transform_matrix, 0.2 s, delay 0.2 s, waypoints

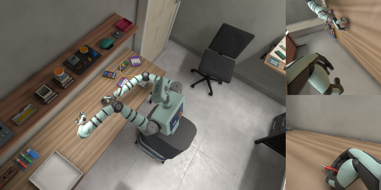R 614 228 5, -10 70 -71, 99 15 1, 0, tips 15 29 90, 16 45 91, 5 36 60. L 634 481 211, 85 13 -51, -16 99 -2, 14, tips 14 -21 91, 15 -58 91, 5 -37 62. Base. Camera 77 670 1533, 17 -44 -88, -82 -56 12
right matrix: -0.112 0.988 -0.104 0.614 0.701 0.153 0.696 0.228 0.704 0.005 -0.710 0.005; gripper: 0.000; thumb: 0.015 0.029 0.090; index: 0.016 0.045 0.091; middle: 0.005 0.036 0.060
left matrix: -0.506 -0.158 0.848 0.634 -0.095 0.987 0.127 0.481 -0.857 -0.016 -0.515 0.211; gripper: 0.014; thumb: 0.014 -0.021 0.091; index: 0.015 -0.058 0.091; middle: 0.005 -0.037 0.062
base: 0.000 0.000 0.000

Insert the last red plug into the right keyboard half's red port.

right matrix: -0.113 0.988 -0.104 0.613 0.701 0.154 0.697 0.228 0.704 0.005 -0.710 0.037; thumb: 0.015 0.032 0.089; index: 0.017 0.042 0.090; middle: 0.005 0.036 0.056
left matrix: -0.506 -0.158 0.848 0.633 -0.095 0.987 0.127 0.481 -0.857 -0.016 -0.514 0.211; thumb: 0.014 -0.021 0.090; middle: 0.005 -0.037 0.061
base: 0.000 0.001 0.000
